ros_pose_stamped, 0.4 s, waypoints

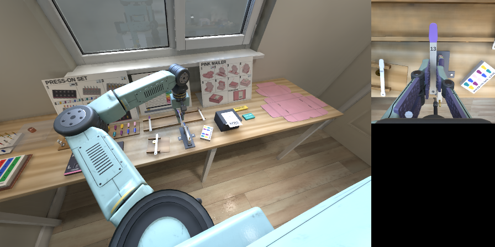R 691 -171 108, 1 0 -100, -9 -100 0, 10. Base. Camera 230 -28 590, 63 -24 -74, -35 -94 0
pose: {position: {x: 0.6906, y: -0.1713, z: 0.1084}, orientation: {x: 0.999, y: -0.045, z: 0.004, w: 0.000}}
gripper: {position: 0.0102}
base: {forward: 0.0000, left: 0.0000, turn_left: 0.000}

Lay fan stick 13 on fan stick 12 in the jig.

pose: {position: {x: 0.6232, y: -0.1830, z: 0.0975}, orientation: {x: 0.999, y: -0.045, z: 0.000, w: 0.001}}
gripper: {position: 0.0064}
